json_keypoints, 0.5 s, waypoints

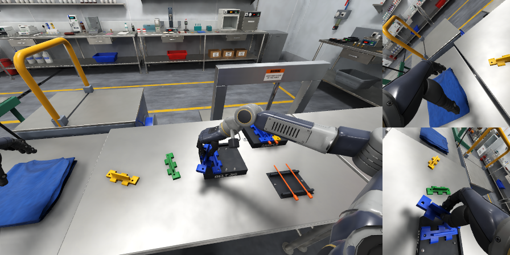R 504 -128 146, -1 1 -100, 43 90 0, 2, tips 15 38 124, 24 55 125, 7 55 125, -10 42 57, -21 41 52. L 469 487 231, 0 0 -100, -100 0 0, 96, tips 15 12 123, 21 -106 124, 4 -106 125, -13 -107 122, -28 -104 102. Base. Camera 118 -11 620, 76 -10 -64, -13 -99 0
{"right": {"points": [505.1, -129.0, 265.6, 499.3, -138.3, 145.5, 508.9, -118.2, 145.6], "thumb": [15.4, 38.1, 124.1], "index": [24.1, 55.4, 125.5], "middle": [6.9, 55.4, 125.0], "ring": [-9.7, 41.7, 57.5], "little": [-21.4, 41.4, 52.0]}, "left": {"points": [469.5, 487.2, 350.6, 411.2, 487.0, 230.8, 527.2, 487.0, 230.5], "thumb": [15.0, 12.0, 123.1], "index": [21.1, -105.6, 124.2], "middle": [4.0, -106.2, 125.3], "ring": [-12.6, -106.9, 121.5], "little": [-28.2, -104.4, 102.2]}, "base": [0.0, 0.0, 0.000]}

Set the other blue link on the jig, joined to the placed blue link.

{"right": {"points": [538.7, -203.3, 259.1, 537.7, -213.5, 139.1, 539.3, -193.5, 139.1], "thumb": [15.9, 44.5, 122.1], "index": [23.3, 51.9, 124.3], "middle": [6.5, 51.7, 123.4], "ring": [-9.9, 41.1, 58.1], "little": [-21.0, 41.4, 51.9]}, "left": {"points": [469.1, 488.0, 350.2, 411.2, 488.0, 230.2, 527.2, 488.1, 230.3]}, "base": [-0.5, -0.3, 0.000]}
